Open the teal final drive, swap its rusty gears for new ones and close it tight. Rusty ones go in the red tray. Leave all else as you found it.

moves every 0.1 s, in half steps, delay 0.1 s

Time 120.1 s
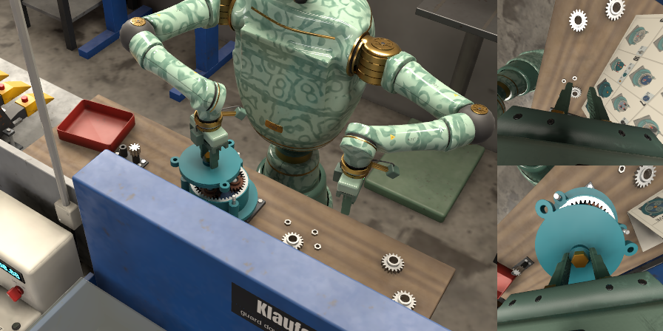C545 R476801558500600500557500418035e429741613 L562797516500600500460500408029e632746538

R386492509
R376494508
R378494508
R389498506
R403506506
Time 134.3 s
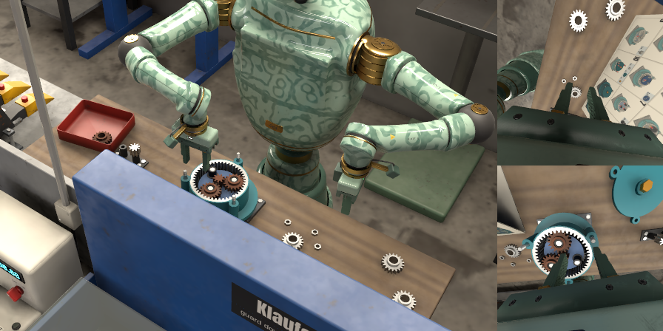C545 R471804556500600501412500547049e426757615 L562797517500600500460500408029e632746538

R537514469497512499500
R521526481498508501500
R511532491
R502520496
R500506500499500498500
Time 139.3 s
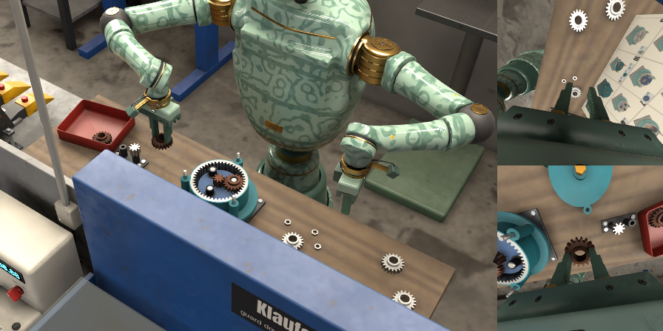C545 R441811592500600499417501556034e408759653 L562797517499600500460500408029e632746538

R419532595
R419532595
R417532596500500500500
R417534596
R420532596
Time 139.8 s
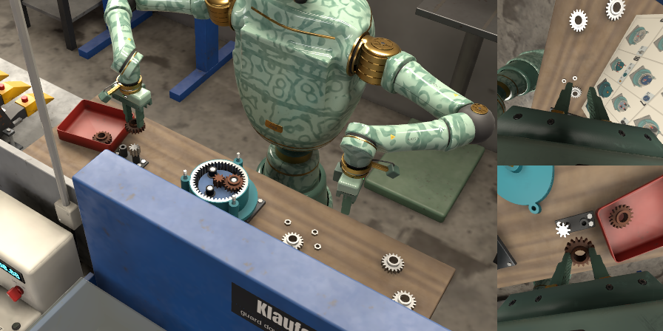C545 R418821618500600500417501556034e409757686 L562797517499600500460500408029e632746538

R422530592500502500500
R425528586
R442522567
R462514547
R482506524501500502500
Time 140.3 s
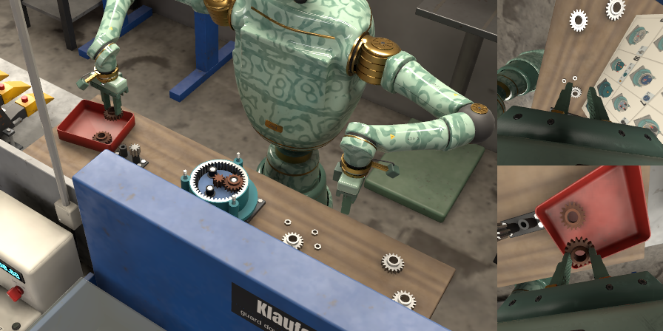C545 R399829640501600499418501557034e416751706 L562797517500600500460500408029e632746538

hold
R500498500
hold
hold
R504508499
R508518497
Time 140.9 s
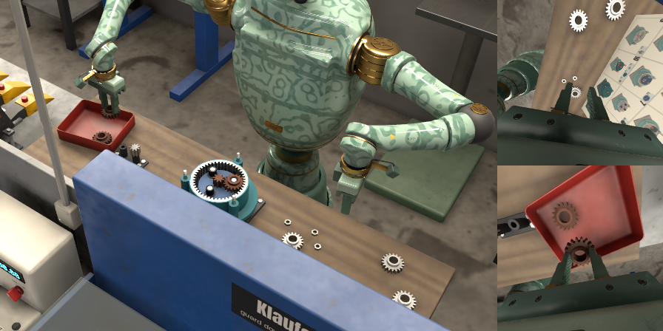C545 R398830642500600500418500557034e417750707 L562797517500600500460500408029e632746538

R505524497
R502528499
R500538500
R501546502
R501536502
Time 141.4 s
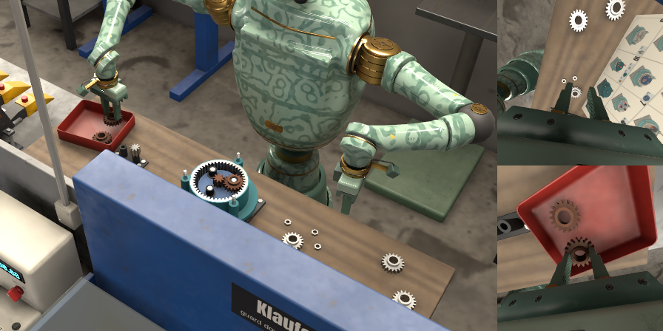C545 R399838641500600500418500557034e416752705 L562797517500600500460500408029e632746538

R501524502500500500510
R500510500498500501509
hold
hold
hold
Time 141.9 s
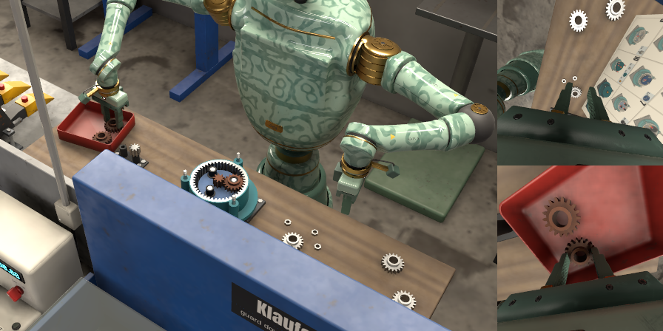C545 R399844641500600499418500557043e415754703 L562797517500600500460500408029e632746538

hold
R503476501
R503454498502502499500
R511446491502504499500
R520450480500506500500
R532462469500512500500
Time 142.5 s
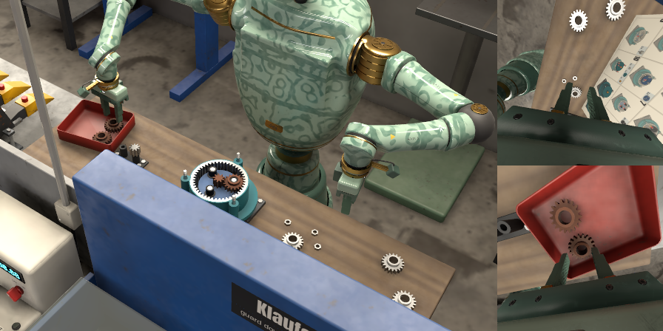C545 R400836640500600500419500558043e416752705 L562797517500600500460500408029e632746538

R545472456500516500500
R563474439500520500500
R577472425500524500497
R583470416500528500500
R587470414502530499500e473526408
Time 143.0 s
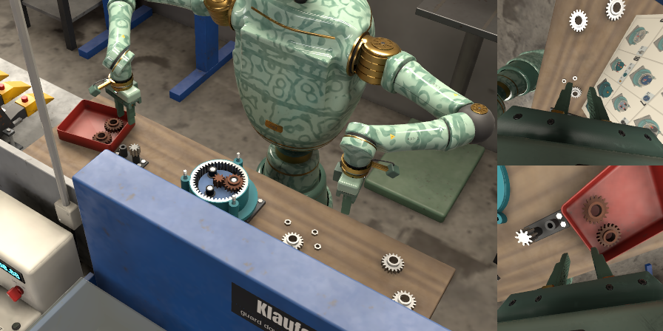C545 R414827626499600499429500571040e412756697 L562797517500600500460500408029e632746538

R590468414501530497500
R590468414499530498500
R588470415500530500500
R588468415500530500500
R588468413499528498500
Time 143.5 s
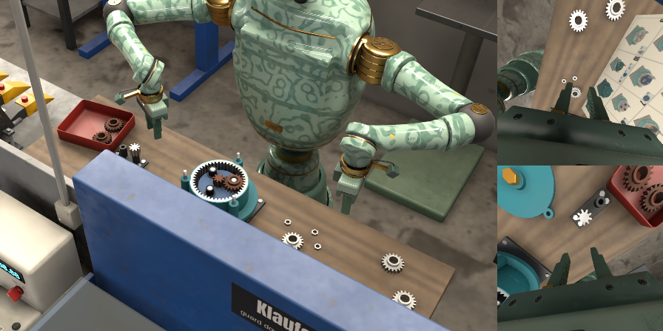C545 R438819603500600500452500588040e407763668 L562797517500600500460500408029e632746538

R587470414499528498497
R586472419500528500500
R582474422500528500500
R579482424499526498500
R577490428497524499500
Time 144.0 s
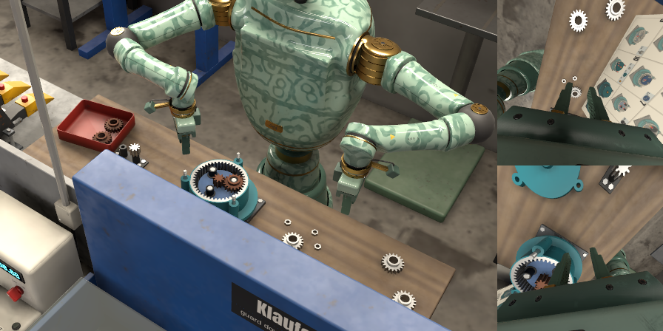C545 R461811579500600501478499598037e415765634 L562797517500600500460500408029e632746538

R575498429498526501500
R572504428500524500500e562494423
R560504441499520498500
R543502460497514499500
R521504481
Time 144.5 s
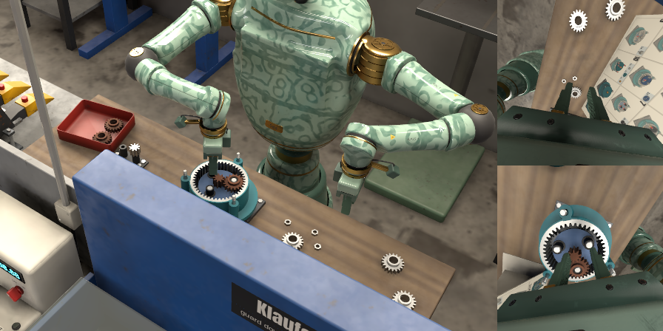C545 R481810560500600501501499600037e432764611 L562797516500600500460500408029e632746538

R504502495
hold
hold
R503512501500490500500
R506526501500482500500
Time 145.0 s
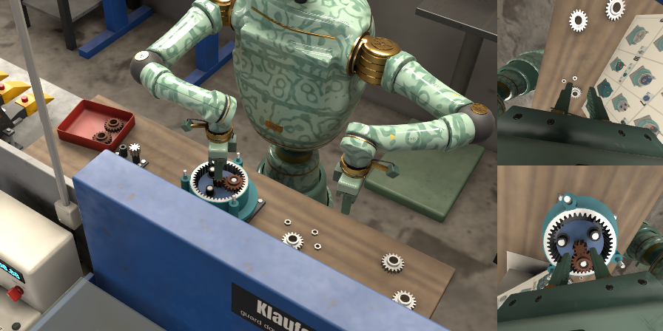C545 R484811558500600500503500600037e434765609 L562797517500600500460500408029e632746538

R503534501500486500500
R500532500
R501520502499498498500
R501506502e497498502
hold
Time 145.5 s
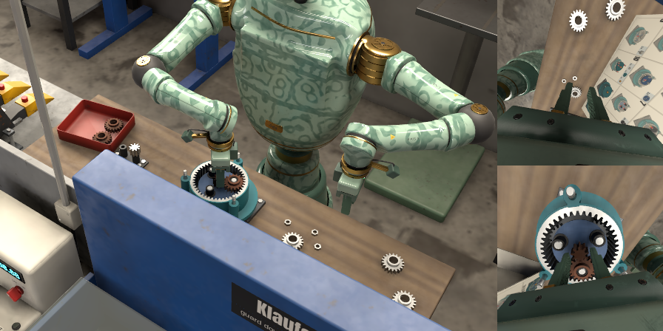C545 R485818558500600500494500600037e435769610 L562797517500600500460500408029e632746538

hold
hold
R498498501500500500464
hold
hold
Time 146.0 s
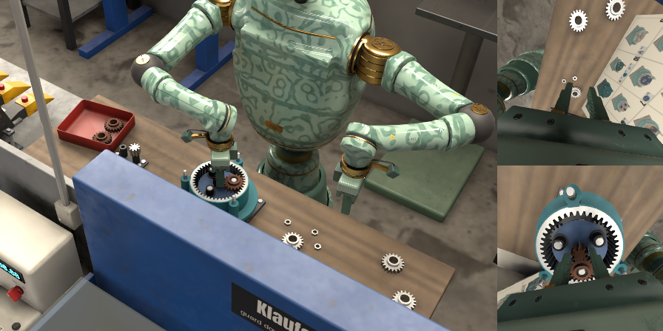C545 R484818558500600500494500600031e434768610 L562797517500600500460500408029e632746538

R500500500
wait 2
R500472500
R500444500
R501430502499500503500
R498432504
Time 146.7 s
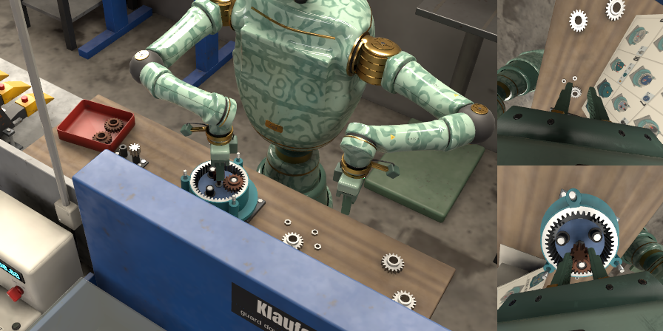C545 R484810557500600500494500600031e434764609 L562797517500600500460500408029e632746538

R489444509500500500500
R479460516
R466478525
R454492533
R441496541
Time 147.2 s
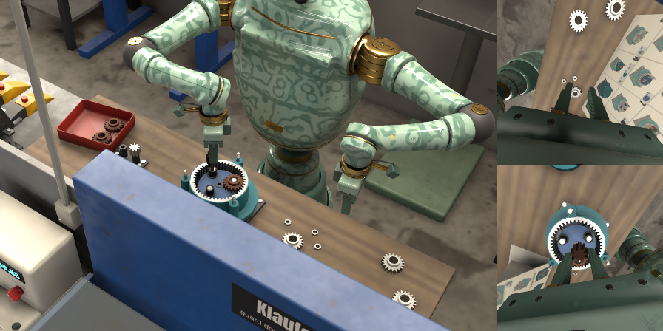C545 R479800562500600499494501600031e430756612 L562797517500600500460500408029e632746538

R431498548
R426502551500498500500
R426506551
R426510551
R428512550
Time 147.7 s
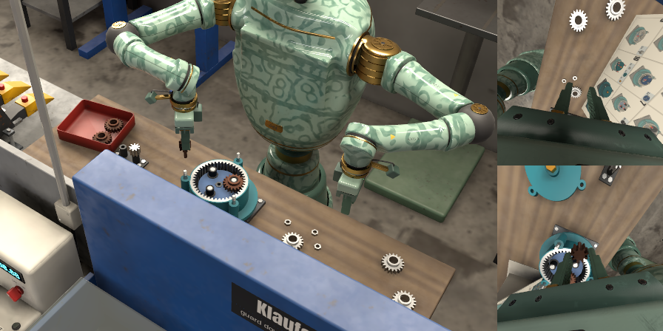C545 R459800575500600499493501600031e416756629 L562797517499600500460500408029e632746538

R428514550
R428516550
R426516551
R428516550
R428518550500498500500
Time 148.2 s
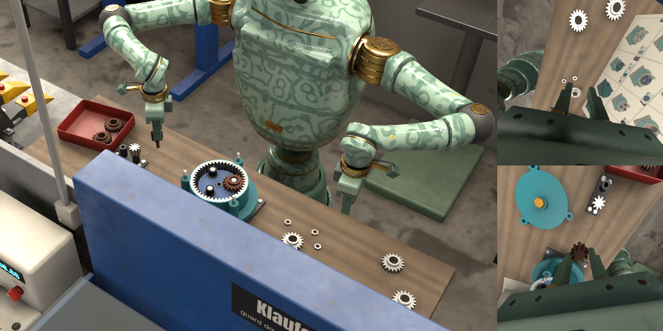C545 R439805588500600499493501600031e408756651 L562797517499600500460500408029e632746538

R427516549
R428516550
R428516550
R428516550
R428516550
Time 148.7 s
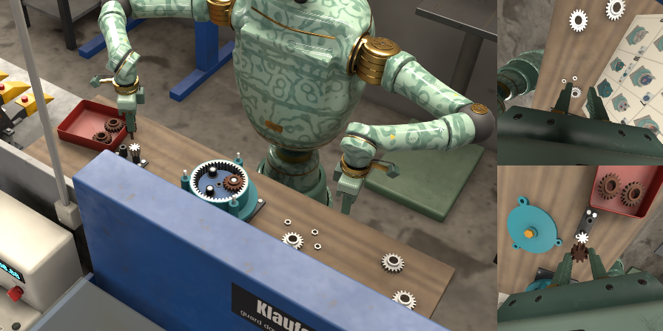C545 R419810602500600499492501600031e406756672 L562797517500600500460500408029e632746538

R428516550
R428516550
R428516550
R428516550501498502500
R429516549
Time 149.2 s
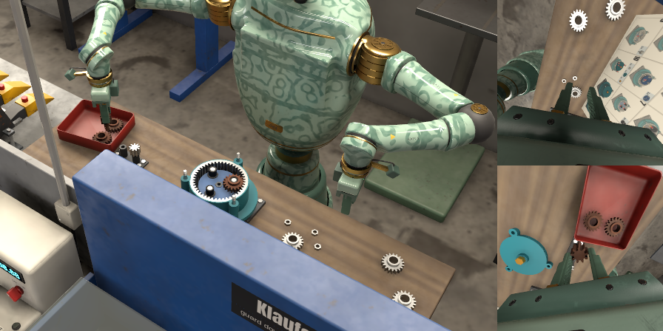C545 R399815616500600500492501600031e409755686 L562797517500600500460500408029e632746538

R429516549
R428516550498500501500
R429516549
R439514543
R452510532
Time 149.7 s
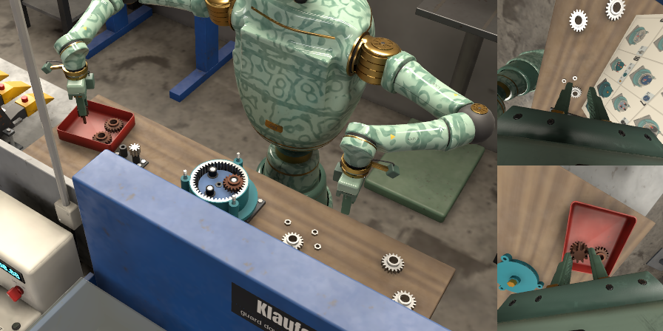C545 R379820629500600499491501600031e411754693 L562797517500600500460500408029e632746538

R473504518
hold
R501498502
hold
hold
hold
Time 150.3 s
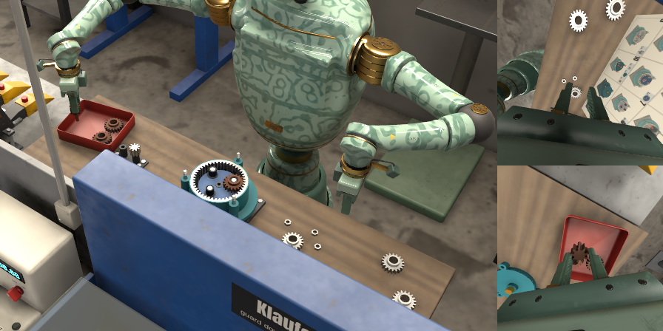C545 R374821632500600499491501600031e411754694 L562797517500600500460500408029e632746538

R499518498
R497540499
R497552499
R500554500
R500542500
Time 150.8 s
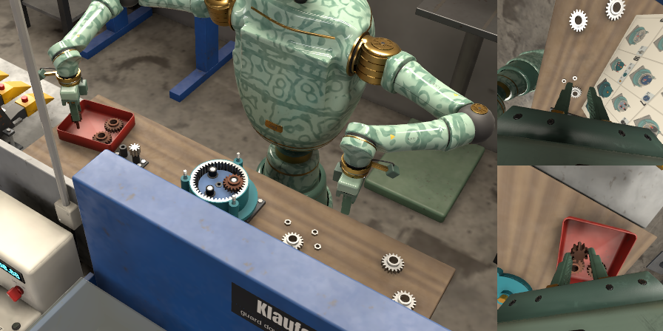C545 R374830632500600500491500600031e411756692 L562797517500600500460500408029e632746538

R500524500500500500510
R502510499500500500509
hold
hold
hold
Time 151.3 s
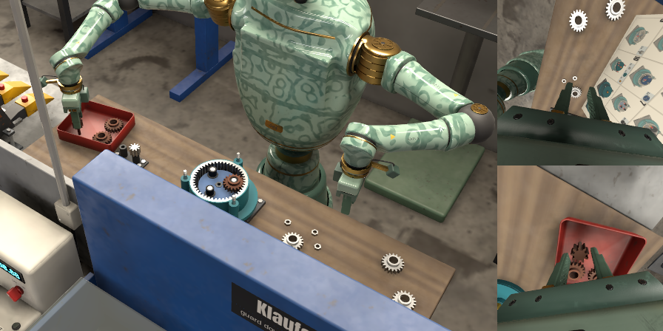C545 R374835632500600500491500600040e410758691 L562797517500600500460500408029e632746538

hold
hold
R501478502
R503460501
R511456495
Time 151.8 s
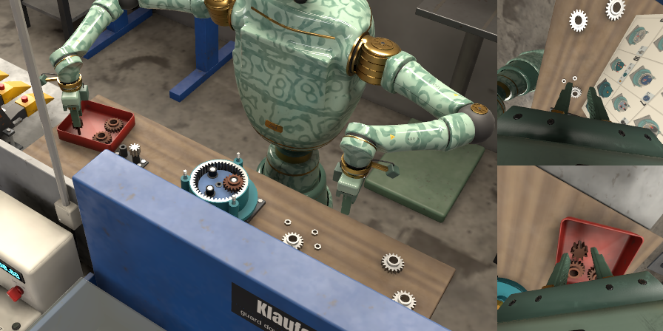C545 R374832632500600500491500600040e410758691 L562797517500600500460500408029e632746538

R521462488
R532474479
R545484470500502500500
R569486456500504500500
R591482445500504500503
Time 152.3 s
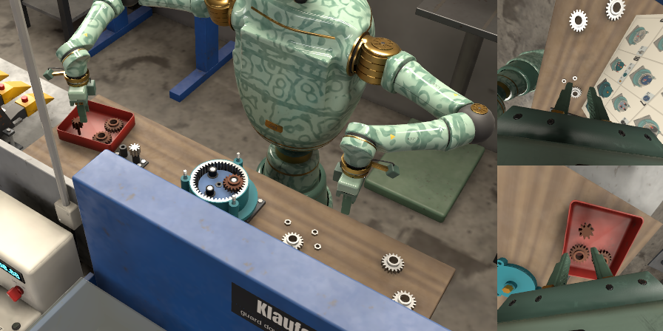C545 R383825626500600499492501600040e411756692 L562797517500600500460500408029e632746538

R604480436
R608480431502504499504e488508453
R610480430e486506439
R611482432499504498500
R611482432499504498500
